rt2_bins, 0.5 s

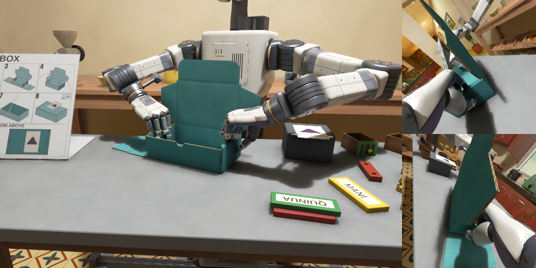R 543 -13 30, -11 24 -96, 31 93 19, 0, tips 11 42 123, 17 52 126, 6 45 63, -10 44 56, -22 42 50. L 543 198 44, 1 -33 -94, -1 94 -33, 4, tips 17 -34 123, 17 -55 123, 6 -49 67, -10 -42 57, -22 -41 52. Base. Camera 1151 444 287, -83 -46 -31, -49 87 1

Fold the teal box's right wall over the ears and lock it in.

0 128 128 128 128 128 128 254 128 128 128 128 127 128 128 128 128 128 128 128 128 128 128 128 128 127 128 129 128 236 128 134 130 128 124 129 128 130 128 127 128 130 128 128 130 128 128 128
